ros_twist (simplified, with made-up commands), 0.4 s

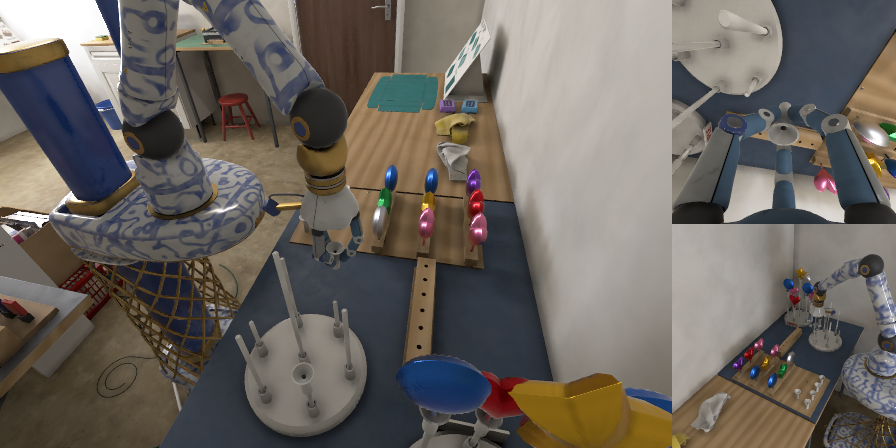R 467 -134 177, 1 1 -100, 25 97 1, 10, tips 0 -12 148, 11 6 147, -12 7 148. Base. Camera 601 -533 600, -23 73 -64, 97 24 -7

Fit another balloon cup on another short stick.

twist: {linear: {x: 0.027, y: -0.119, z: 0.023}, angular: {x: 0.00, y: 0.00, z: 0.00}}
gripper: {position: 0.000}
thumb: {thumb_x: 0.000, thumb_y: 0.000, thumb_z: 0.000}
index: {index_x: 0.000, index_y: 0.000, index_z: 0.000}
middle: {middle_x: 0.000, middle_y: 0.000, middle_z: 0.000}
cmd_vel: {linear: {x: 0.000, y: 0.000}, angular: {z: 0.000}}
